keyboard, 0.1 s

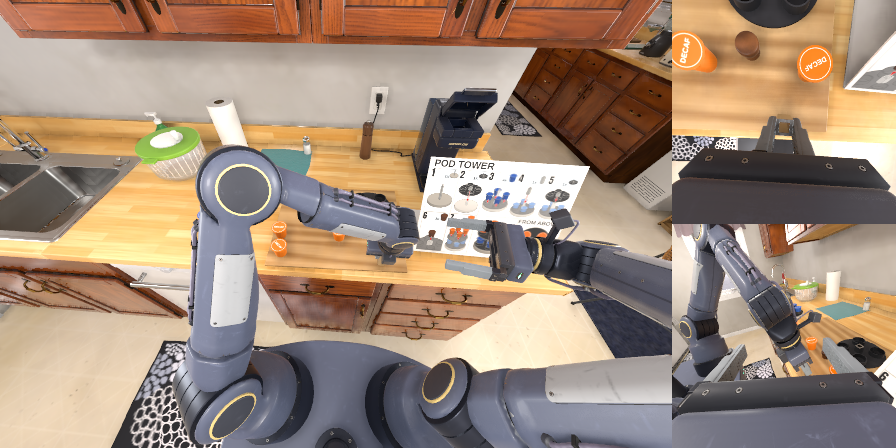R 243 386 266, -93 18 33, 35 7 93, 110. L 139 573 349, 4 96 29, 99 0 -11, 22. Base. Camera 1548, 0 77 63, 100 0 0

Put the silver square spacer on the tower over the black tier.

L> a14 r14 w5 x5
